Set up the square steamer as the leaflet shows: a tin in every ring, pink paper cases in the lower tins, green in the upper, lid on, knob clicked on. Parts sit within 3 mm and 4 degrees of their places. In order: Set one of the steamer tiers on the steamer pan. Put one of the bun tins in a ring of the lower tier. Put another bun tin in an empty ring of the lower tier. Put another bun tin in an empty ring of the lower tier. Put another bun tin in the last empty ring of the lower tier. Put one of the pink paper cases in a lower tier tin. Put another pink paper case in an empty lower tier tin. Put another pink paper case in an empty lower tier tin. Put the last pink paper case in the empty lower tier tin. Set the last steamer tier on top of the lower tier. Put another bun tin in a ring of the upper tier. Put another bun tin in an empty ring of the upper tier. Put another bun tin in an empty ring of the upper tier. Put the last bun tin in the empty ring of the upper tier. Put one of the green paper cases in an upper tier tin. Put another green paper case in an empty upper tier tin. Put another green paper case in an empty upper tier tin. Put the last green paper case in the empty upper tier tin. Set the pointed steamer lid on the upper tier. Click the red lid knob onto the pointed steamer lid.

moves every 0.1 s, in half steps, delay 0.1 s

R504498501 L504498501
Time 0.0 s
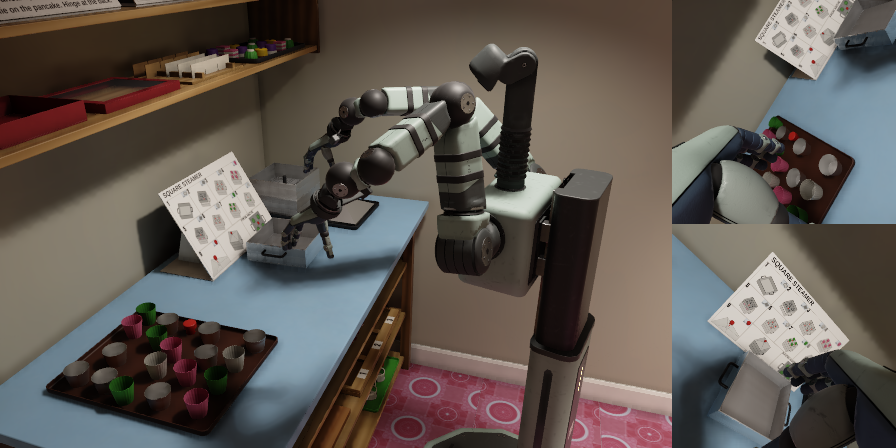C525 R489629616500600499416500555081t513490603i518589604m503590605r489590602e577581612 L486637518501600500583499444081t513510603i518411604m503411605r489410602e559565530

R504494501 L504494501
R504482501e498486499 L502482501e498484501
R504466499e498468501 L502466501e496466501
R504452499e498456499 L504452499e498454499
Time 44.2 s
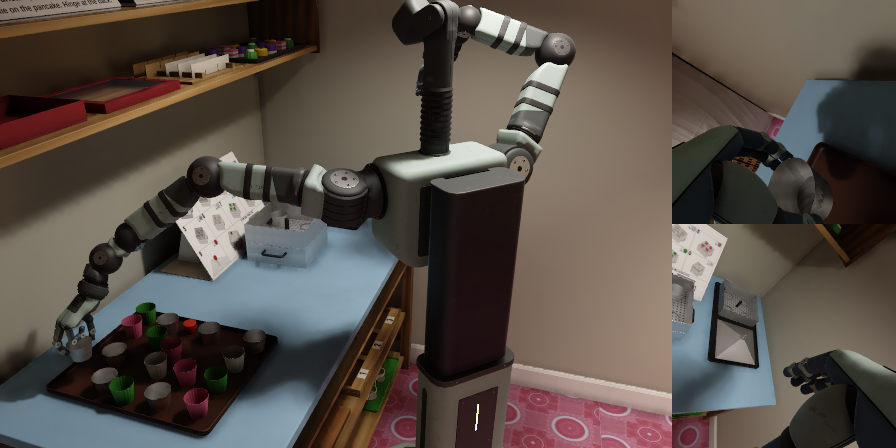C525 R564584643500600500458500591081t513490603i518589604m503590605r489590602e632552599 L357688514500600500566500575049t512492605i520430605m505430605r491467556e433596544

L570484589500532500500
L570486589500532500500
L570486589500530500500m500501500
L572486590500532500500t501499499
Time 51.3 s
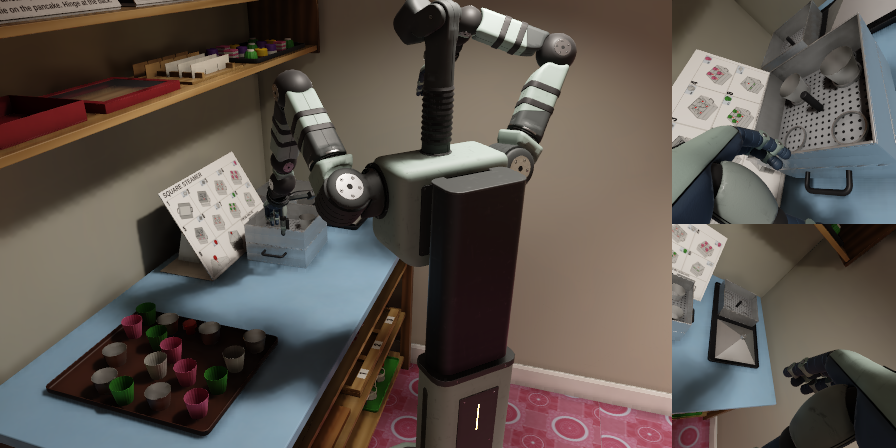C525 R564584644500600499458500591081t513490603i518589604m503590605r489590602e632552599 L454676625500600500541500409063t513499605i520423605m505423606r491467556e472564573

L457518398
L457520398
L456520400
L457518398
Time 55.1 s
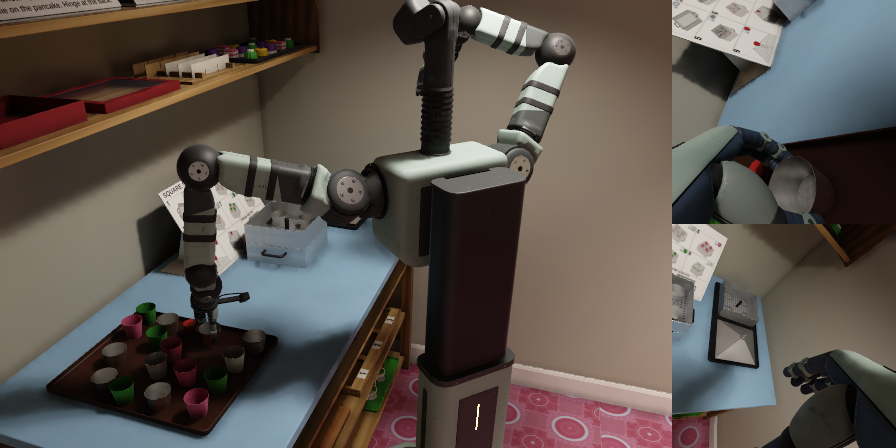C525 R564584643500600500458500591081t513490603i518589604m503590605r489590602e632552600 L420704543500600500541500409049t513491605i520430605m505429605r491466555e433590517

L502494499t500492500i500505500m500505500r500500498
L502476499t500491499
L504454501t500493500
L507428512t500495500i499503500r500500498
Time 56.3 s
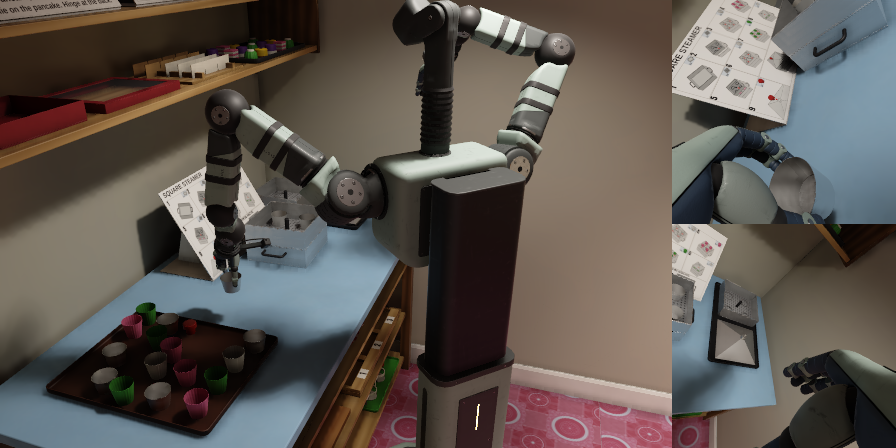C525 R564584644500600500458500591081t513490603i518589604m503590605r489590602e632552599 L432682572500600500541499409048t513492605i520432605m505431606r491466553e445568539

L548476595t500499500r500500501
L546478599502500501500
L544478598
L545478596t501497500
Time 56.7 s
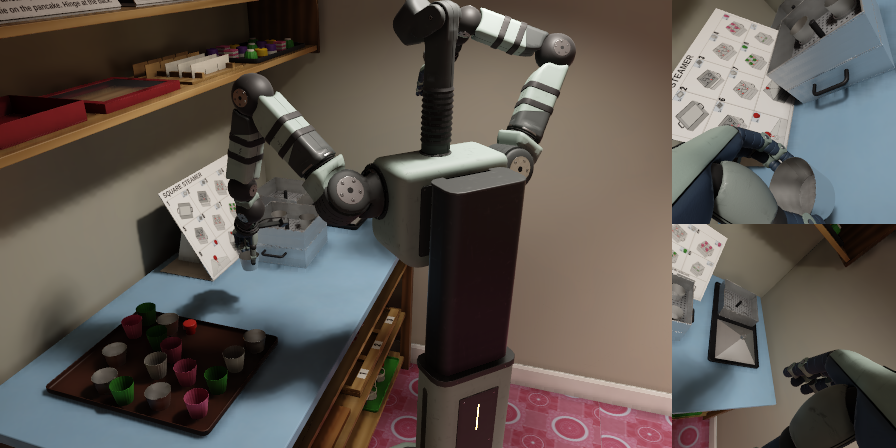C525 R564584644500600500458500591081t513490603i518589604m503590605r489590602e632552599 L441678593500600500541500409049t513492605i520432605m505431606r491466554e456563555

L547476597t501494500
L547478597i500502500r500500499
L545478596t500496500r500500498
L544480598502500501500t500497500
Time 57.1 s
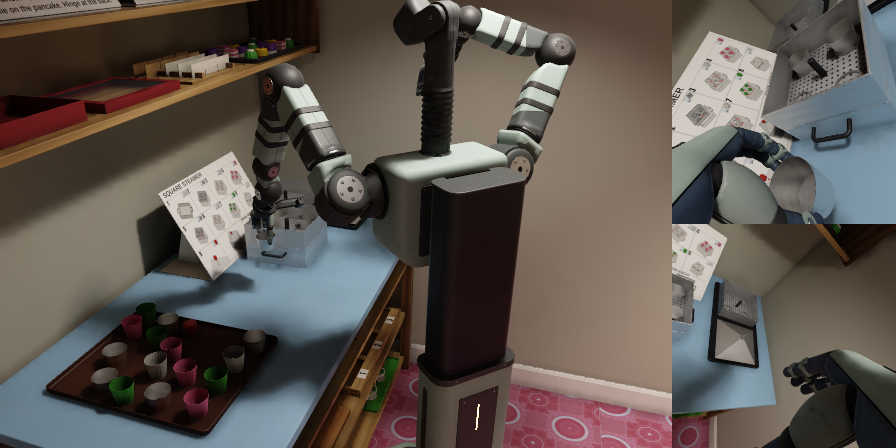C525 R564584644500600500458500591081t513490603i518589604m503590605r489590602e632552599 L450674614500600500541500409048t513491605i520431605m505430606r491466553e472560569

L543484596t500498500i500501500
L544488598r500500501
L545494596t500499500
L543502596
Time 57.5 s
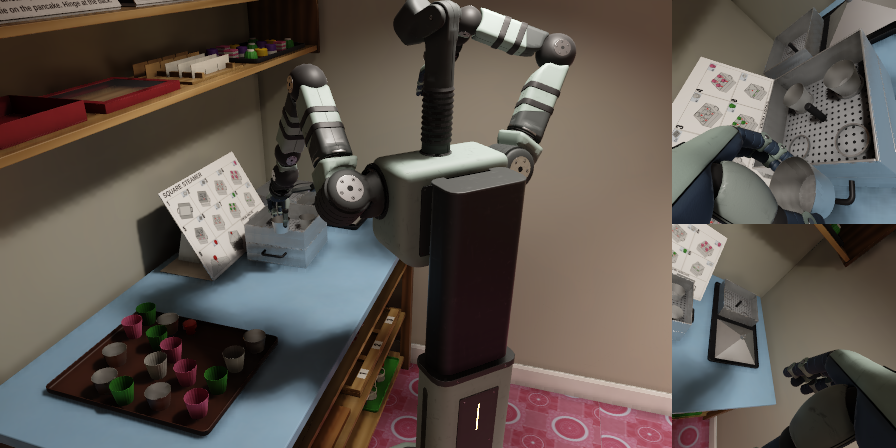C525 R564584644500600500458500591081t513490603i518589604m503590605r489590602e632552599 L459671635500600500541500409048t513492605i520431605m505430606r491466552e484562578

L541514589
L528538560t500497500
L513558527
L503554505
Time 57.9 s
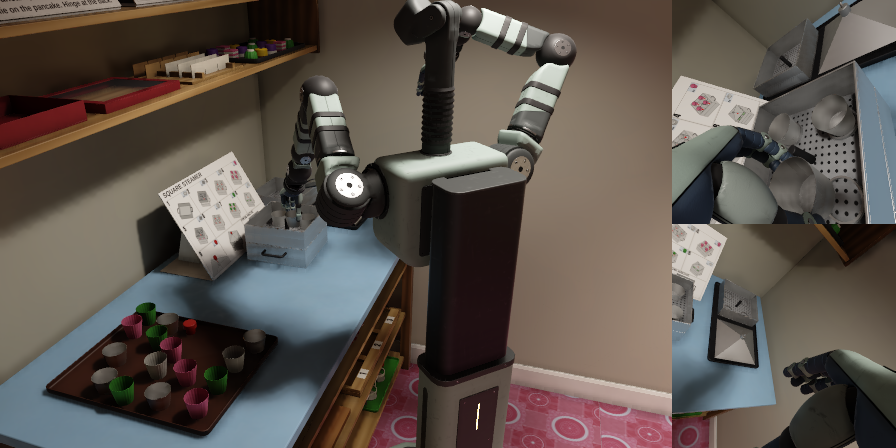C525 R564584644500600499458500591081t513490603i518589604m503590605r489590602e632552599 L466677650500600499541499409049t513492605i520431605m505430606r491466553e490570586

L499534498
L499516496
hold
hold
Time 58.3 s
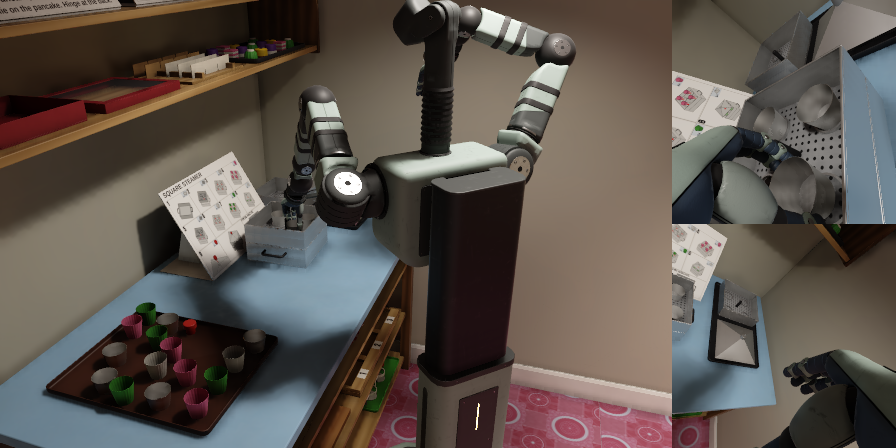C525 R564584644500600500458500591081t513490603i518589604m503590605r489590602e632552599 L466683651500600500541500409049t513492605i520431605m505430606r491466553e489577590

L499498498
Lt500498500
hold
L497498497
hold
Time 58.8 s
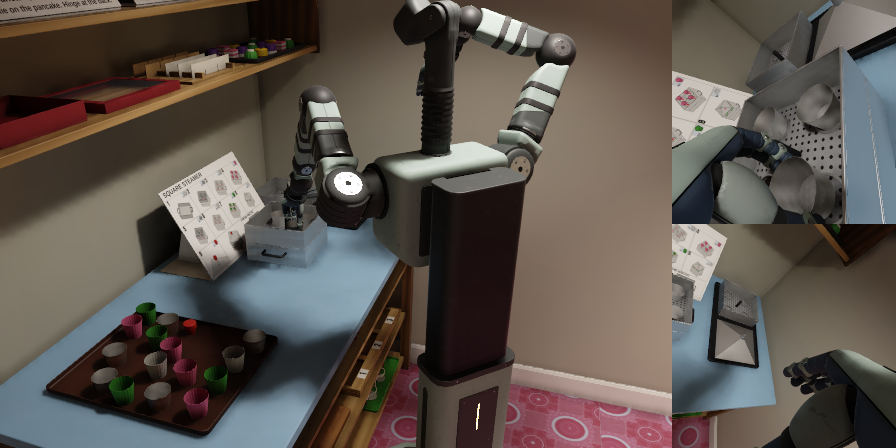C525 R564584644500600499458500591081t513490603i518589604m503590605r489590602e632552599 L466683651500600500541500409049t513492605i520431605m505430606r491466553e489577590

L497498497
hold
hold
hold
L502512499
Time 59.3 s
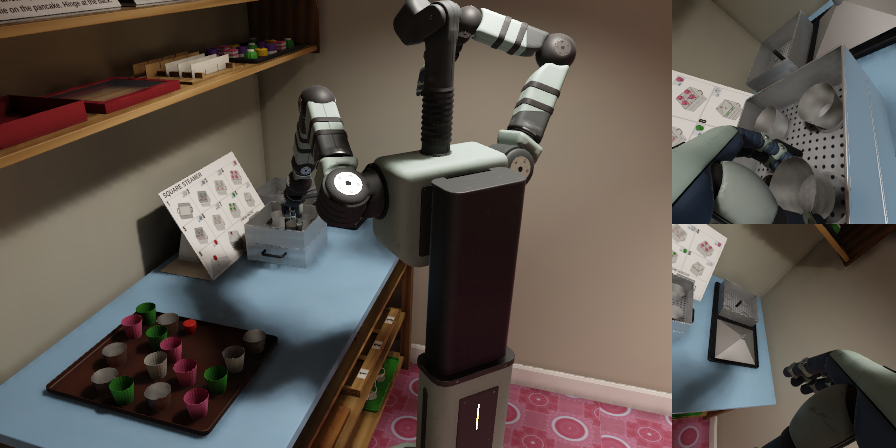C525 R564584644500600499458500591081t513490603i518589604m503590605r489590602e632552599 L466683651500600500541500409049t513492605i520431605m505430606r491466553e489577590

L504522499
L504524499
L500518500
L499510498t500499500i500501500m500501500
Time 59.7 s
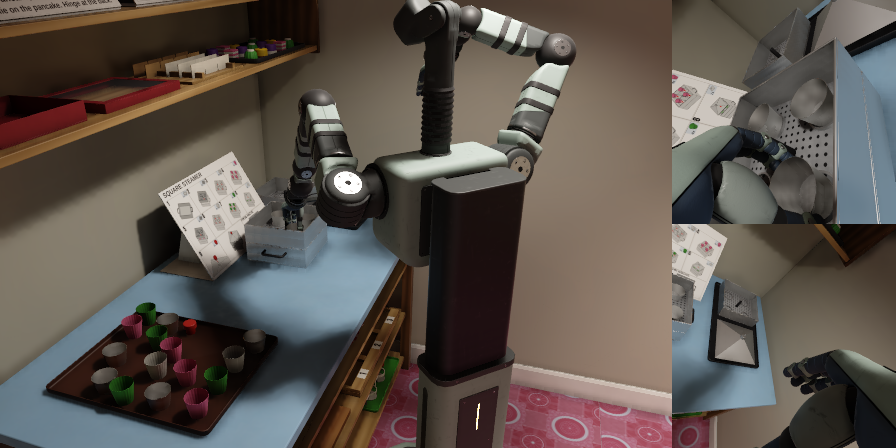C525 R564584644500600500458500591081t513490603i518589604m503590605r489590602e632552599 L466687651500600500541500409049t513492605i520431605m505430606r491466553e489580591

L499504498t500501500i500499500m500499500
hold
Lt500501500i500498500m500498500
Lt500502500
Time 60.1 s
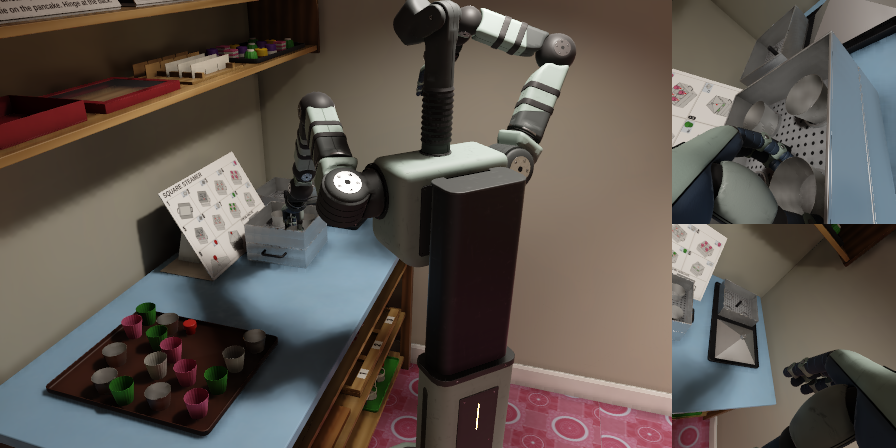C525 R564584644500600499458500591081t513490603i518589604m503590605r489590602e632552599 L466689651500600500541500409050t513493605i520431605m505430606r491466553e488581592

Lt500504500i500497500m500497500
Lt500503500i500495500m500496500r500500501
Li500496500r500501502
L501500496
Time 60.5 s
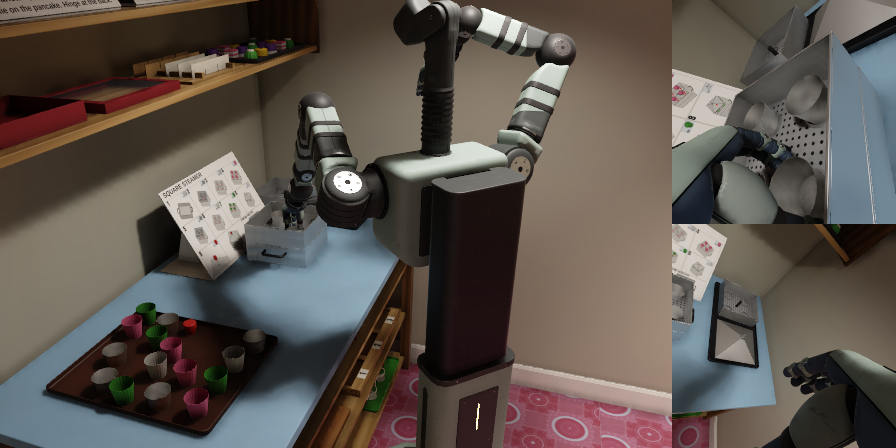C525 R564584644500600499458500591081t513490603i518589604m503590605r489590602e632552599 L466689651500600500541500409057t513496605i520426606m505426606r491466553e488581592

hold
Lr500500501
L501498498
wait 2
L499470498t500502500i500498500m500498500
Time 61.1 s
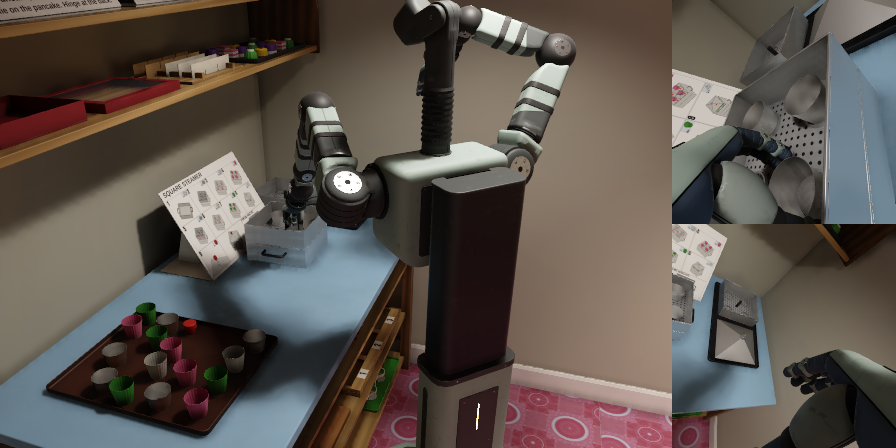C525 R564584644500600499458500591081t513490603i518589604m503590605r489590602e632552599 L467689651500600500541500409059t513496605i520425606m505425606r491466555e489581592

L496444493
L481436472
L461446449
L441466429500498500500
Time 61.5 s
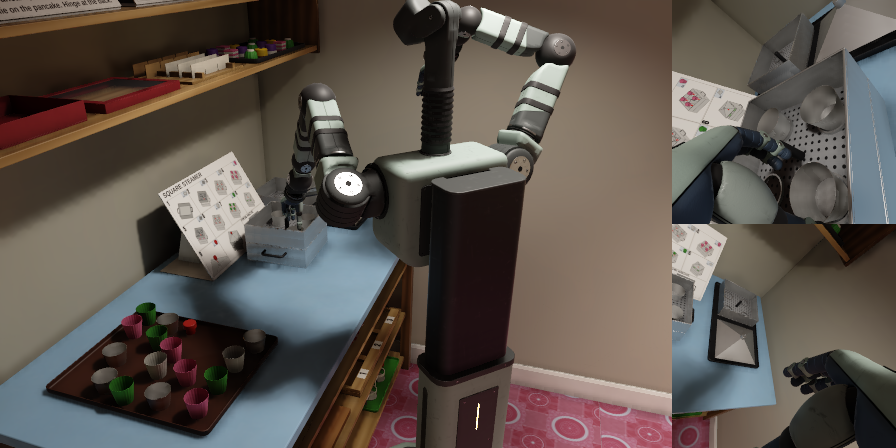C525 R564584644500600499458500591081t513490603i518589604m503590605r489590602e632552599 L464679648500600500541500409062t513498605i520423606m505423606r491466555e487571586

L433488416
L428502410498498499500
L428506410
L430508411500498500500
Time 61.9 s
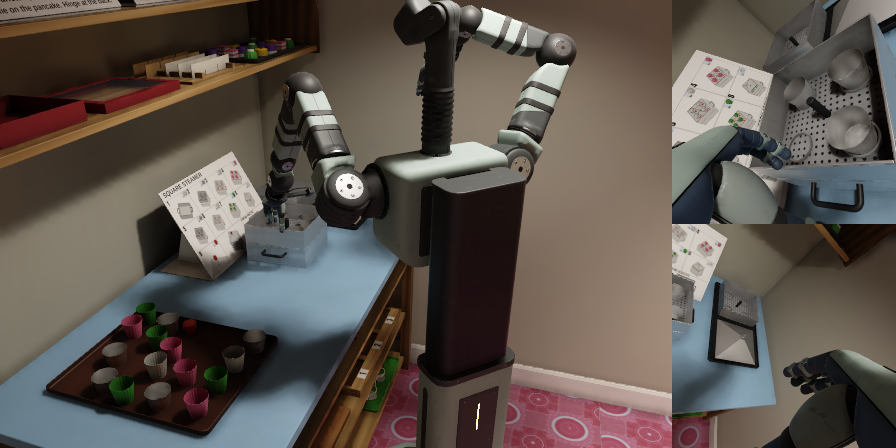C525 R564584644500600500458500591081t513490603i518589604m503590605r489590602e632552599 L452676633500600500542500409062t513498605i520423606m505423606r491466555e480567580

L430512411
L430516411500498500500
L432518412
L430518411500498500500
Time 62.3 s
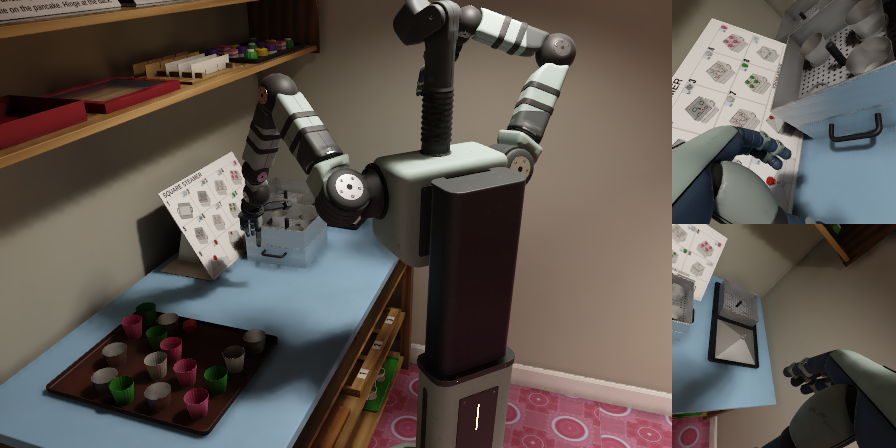C525 R564584644500600499458500591081t513490603i518589604m503590605r489590602e632552599 L436679612500600500544500410062t513498605i520423606m505423606r491466555e462567569

L431518414500498500500
L432516412500498500500
L432516412500498500500
L432516412500498500500
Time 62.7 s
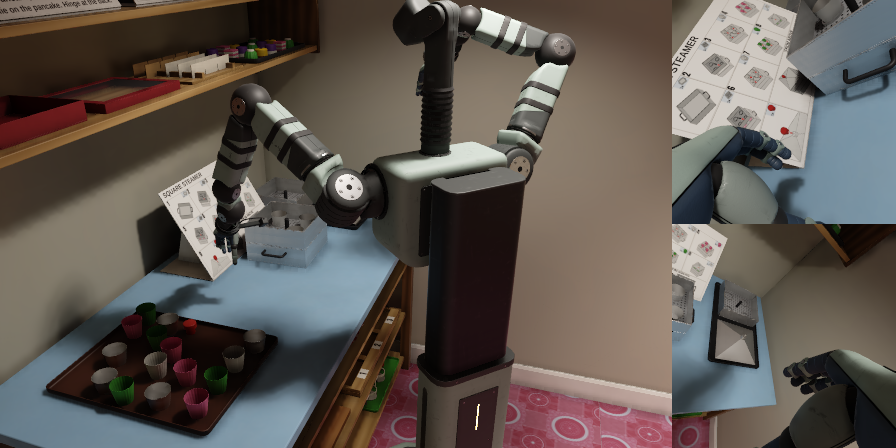C525 R564584644500600500458500591081t513490603i518589604m503590605r489590602e632552599 L422683594500600500545500411062t513498605i520423606m505423606r491466555e450571557

L432518412498498499500
L431518414500498500500
L433518414500498500500
L432518412500498500500
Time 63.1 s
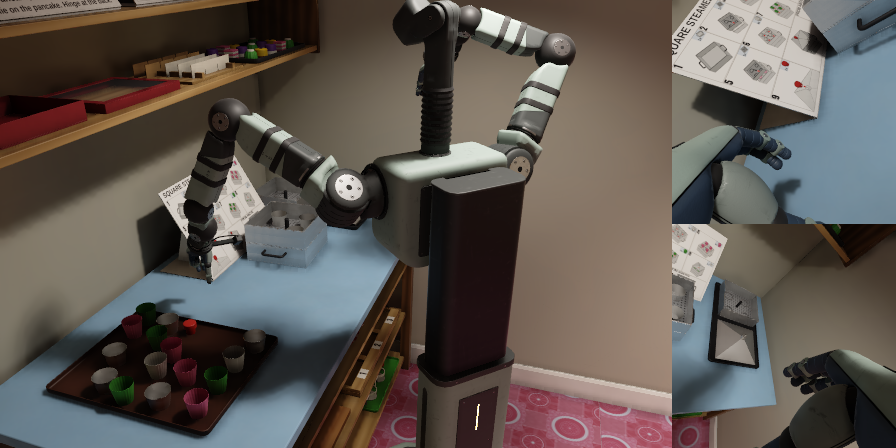C525 R564584643500600500458500591081t513490603i518589604m503590605r489590602e632552599 L407687576500600500546500411062t513498605i520423606m505423606r491466555e440577545

L435516417500498500500
L443516425
L454516437500498500500
L470518458
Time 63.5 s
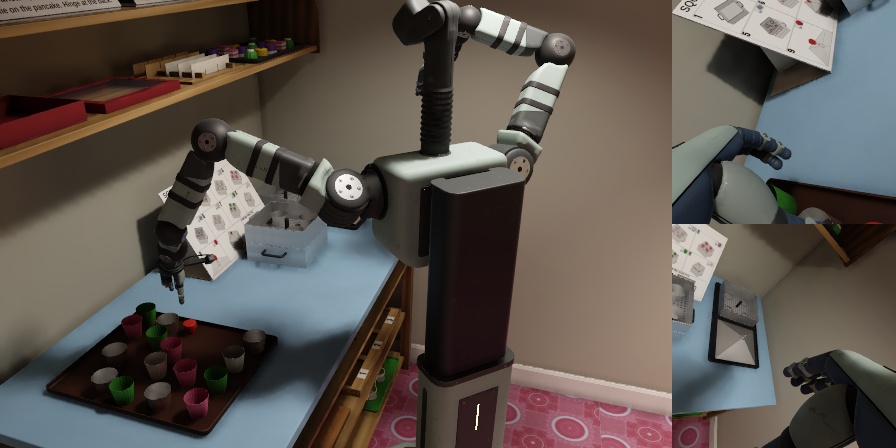C525 R564584643500600500458500591081t513490603i518589604m503590605r489590602e632552599 L395690561500600500547500412062t513498605i520423606m505423606r491466555e436583537

L487520480499498502500
L497512495
hold
hold
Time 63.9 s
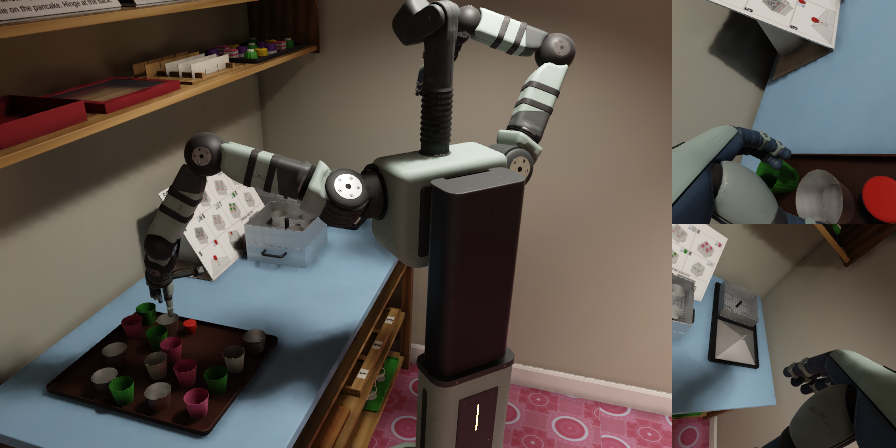C525 R564584643500600500458500591081t513490603i518589604m503590605r489590602e632552599 L391694555500600500548500412062t513498605i520423606m505423606r491466555e433588533

hold
hold
hold
L504498501
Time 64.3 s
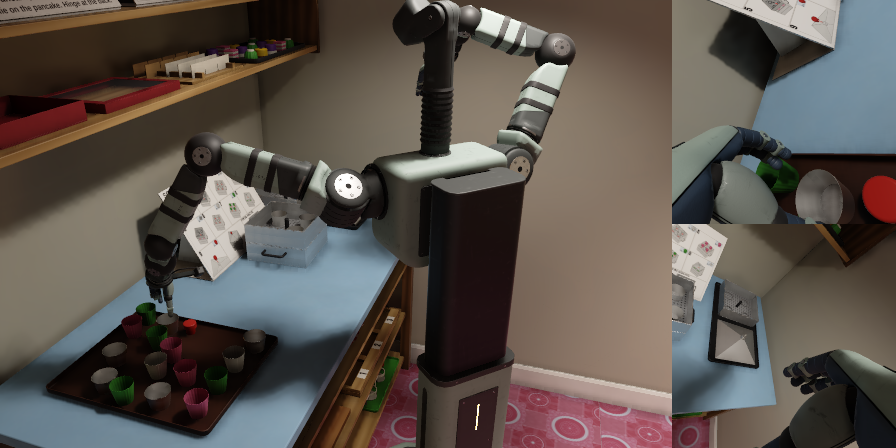C525 R564584643500600500458500591081t513490603i518589604m503590605r489590602e632552599 L391694555500600500548500412062t513498605i520423606m505423606r491466555e433588533

L505498504
hold
hold
hold
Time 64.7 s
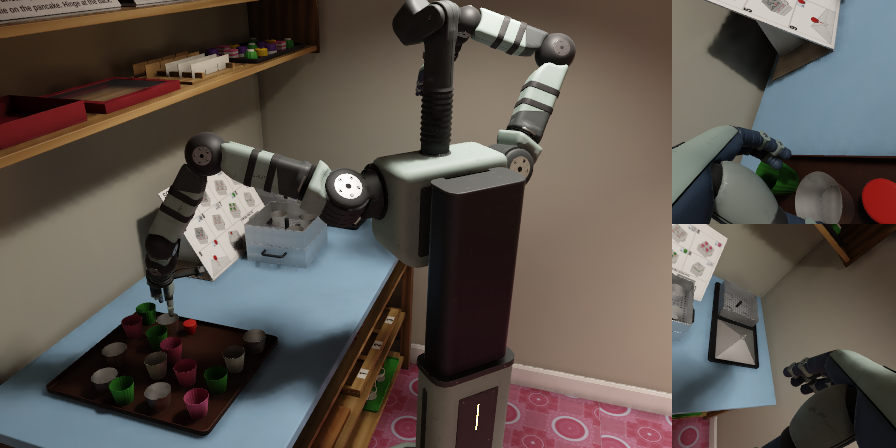C525 R564584643500600500458500591081t513490603i518589604m503590605r489590602e632552599 L391694556500600500548500412062t513498605i520423606m505423606r491466555e433588533

L503504497
L502514494
L500522494
L500524494
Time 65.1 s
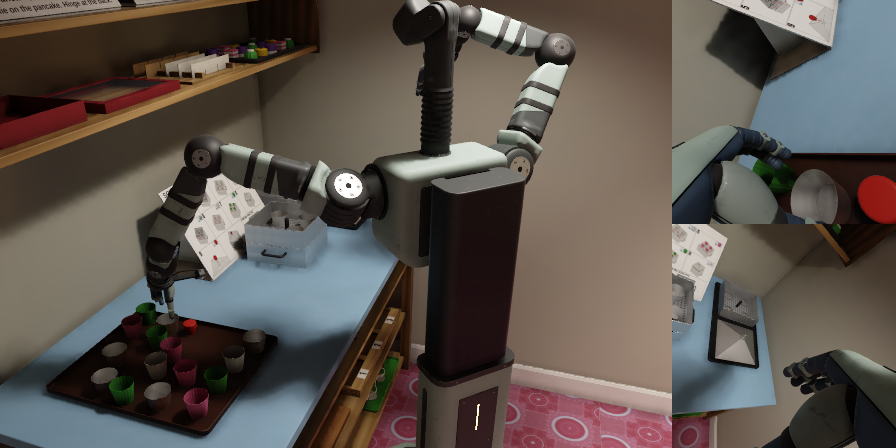C525 R564584643500600500458500591081t513490603i518589604m503590605r489590602e632552599 L391697555500600500548500412062t513498605i520423606m505423606r491466555e433591532

L501528496
L503530497i500501500m500502500
L502524499t500497500i500504500m500505500
L502514499
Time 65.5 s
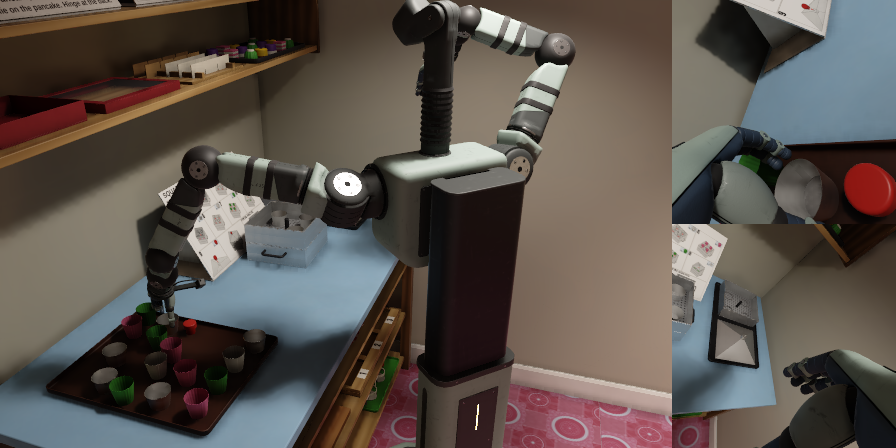C525 R564584643500600500458500591081t513490603i518589604m503590605r489590602e632552599 L391703554500600500548500412060t513498605i520425606m505425606r491466555e431596531

Lt500497500i500504500m500505500
L502500499t500497500i500504500
Lt500497500
Lt500497500
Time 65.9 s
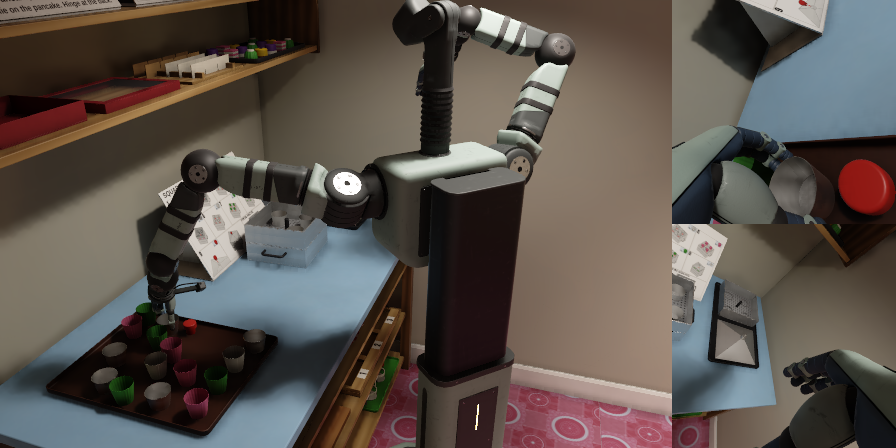C525 R564584643500600500458500591081t513490603i518589604m503590605r489590602e632552599 L391704554500600500548500412052t513494605i520429606m505430606r491466555e431597530

Lm500502500
L502494499t499500500m500500499
L502476501m500501500
L504454501t500494500i500503500m500503500r500500499
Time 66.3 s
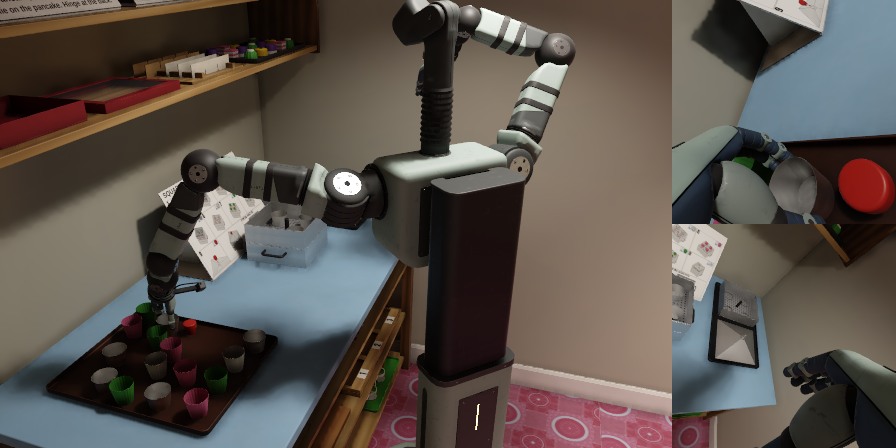C525 R564584643500600500458500591081t513490603i518589604m503590605r489590602e632552599 L391704554500600500548500412050t513493605i520430606m505430605r491466555e431596530

L509426511500502500500t501489499i499505499m500506499r500500497
L516414523t501487499i499506500m500507499
L529428552t500491499i499504500m500505499
L542456577500502500500t500493499i500504500r500500498
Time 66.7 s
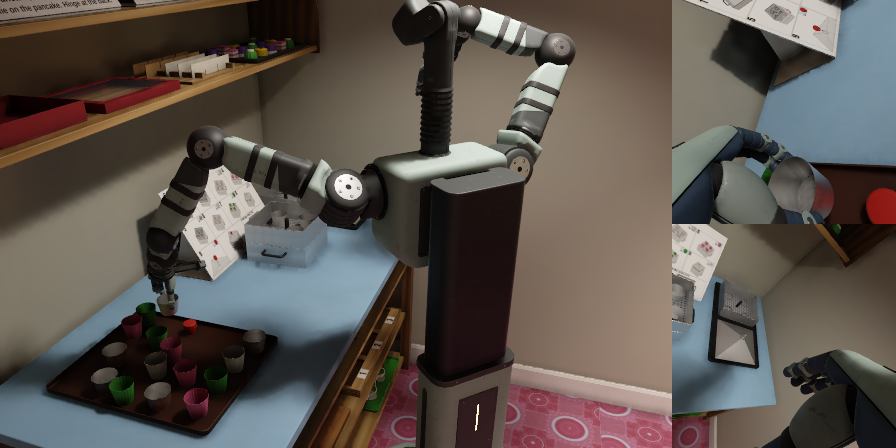C525 R564584643500600500458500591081t513490603i518589604m503590605r489590602e632552599 L394688560500600500547500412046t513490605i520432606m505431605r491466553e436582537

L549472591t499495500i500503500r500500498
L549476595t499497500i500502500m500503500r500500498
L550478594500502500500t499497500r500499499
L552478594t500497500i500501500m500502500
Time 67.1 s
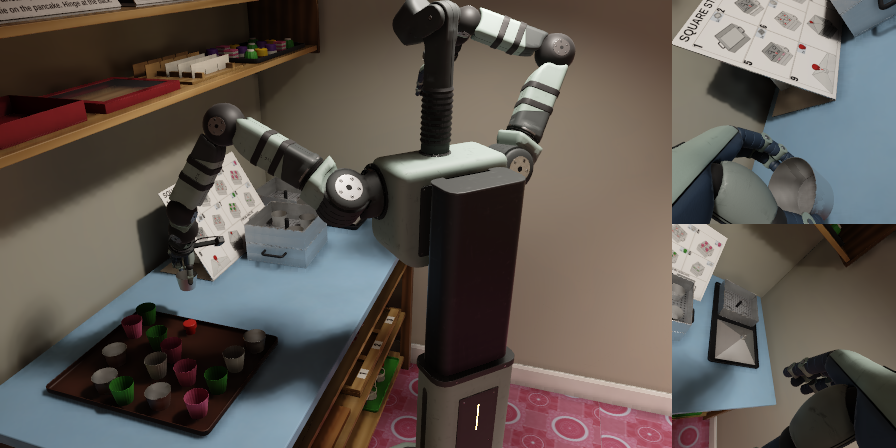C525 R564584644500600500458500591081t513490603i518589604m503590605r489590602e632552599 L402683577500600500546500411047t512492605i520432606m505432605r491466551e441576546

L552478592t500498500r500499501
L554476595500502500500r500500502
L552478594t500498500i500500499
L551478596502502501500r500501502
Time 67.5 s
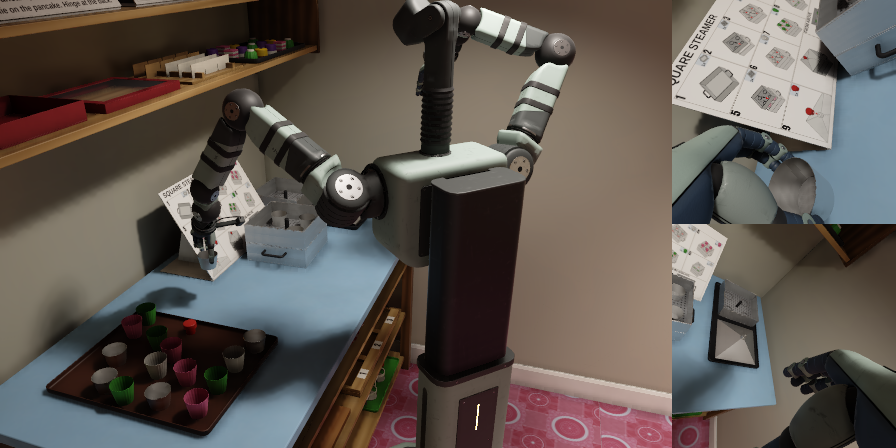C525 R564584643500600500458500591081t513490603i518589604m503590605r489590602e632552599 L412679597500600499545500411048t512492605i520432606m505431606r491465552e450571558

L550478594502502501500t500498500m500501500
L550476594
L550476594500502500500i500500501r500500501
L550478594t500499500
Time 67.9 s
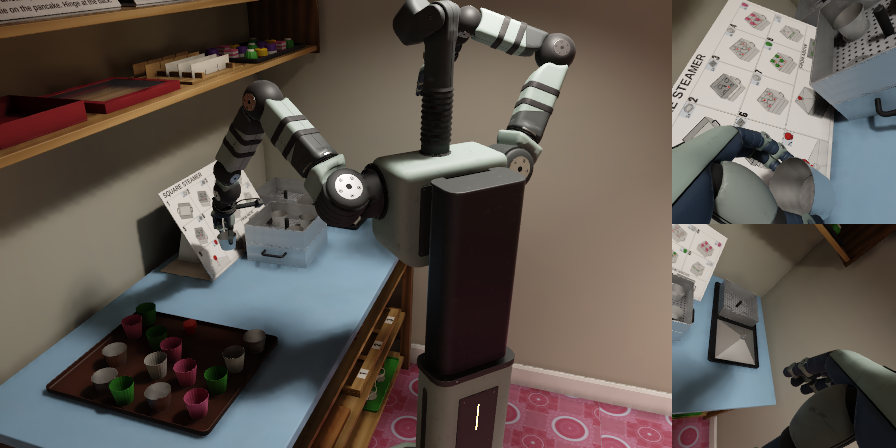C525 R564584643500600500458500591081t513490603i518589604m503590605r489590602e632552599 L423674620500600500544500410049t512492605i520431605m505431606r491466553e463569570

L550480594500502500500i500501500
L550484594
L551488596502502501500
L550494594502502501500
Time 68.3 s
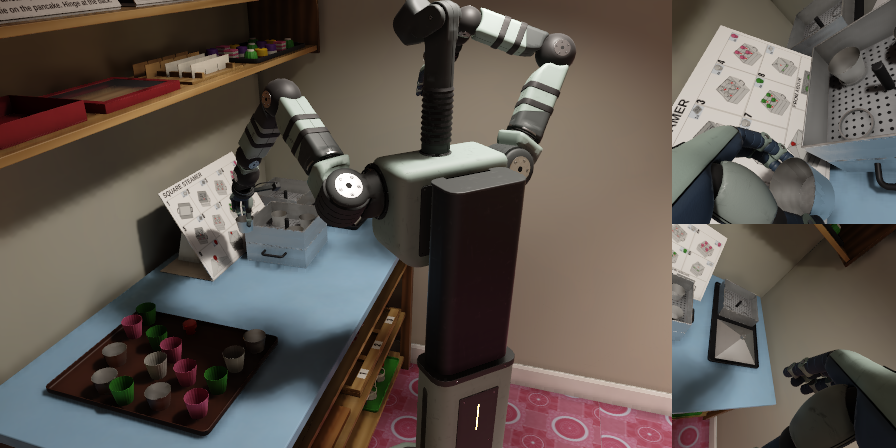C525 R564584644500600500458500591081t513490603i518589604m503590605r489590602e632552599 L432672638500600499543499410049t512493605i520432605m505431606r491466554e470570577

L550502594
L546514586500502500500
L531538557
L516558525
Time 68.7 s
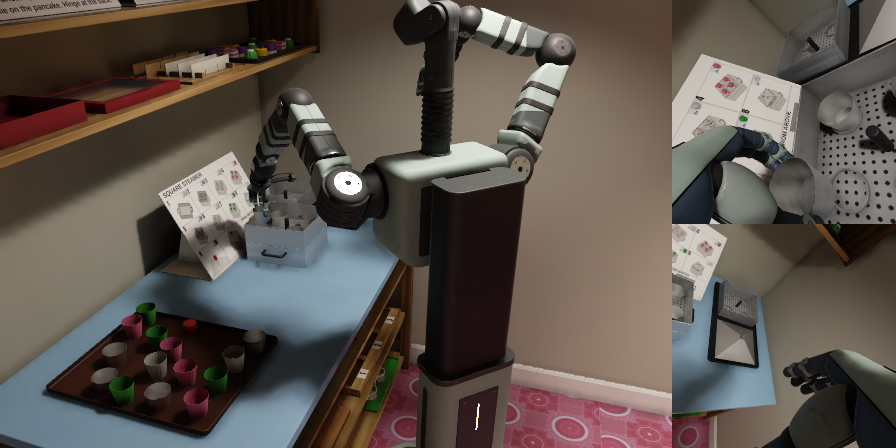C525 R564584644500600500458500591081t513490603i518589604m503590605r489590602e632552599 L442675658500600499542499409049t512493605i520432605m505431606r491466554e477580587

L505552506
L499536498
L499514496
L499504496
